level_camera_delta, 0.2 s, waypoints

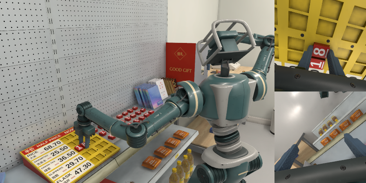R 522 299 1431, 0 100 0, -93 0 -38, 110. L -297 582 970, -15 98 11, 79 18 -58, 35. Base. Camera 1561, -1 30 95, 100 4 0

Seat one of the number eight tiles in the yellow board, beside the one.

R500499501 L499501500499500501515 B500500500
